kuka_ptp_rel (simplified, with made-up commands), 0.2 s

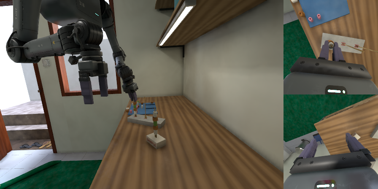R joints -33 -5 9 131 5 -98 -14, 239 -290 298, 0 0 -100, 0 100 0, 94. L joints 4 32 -70 103 13 -91 -52, 245 168 169, 13 35 -93, 94 -34 0, 17. Torso joints 734. Base. Camera 488 -696 394, -20 96 -21, 98 20 -6

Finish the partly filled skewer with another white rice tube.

L: PTP_REL {A1 -0.06, A2 -0.15, A3 0.07, A4 -0.49, A5 -0.05, A6 0.38, A7 -0.01}
L: GRIP(15.5)
